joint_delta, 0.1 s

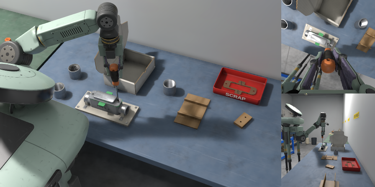R joints -59 120 56 108 49 107 -89, 572 -49 242, 0 0 -100, 41 -91 0, 31. Torso joints 590. Base. Camera -342 -640 1249, 61 32 -72, 43 -90 -5

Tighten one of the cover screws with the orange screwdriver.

R500499501499502500242469 B500500500
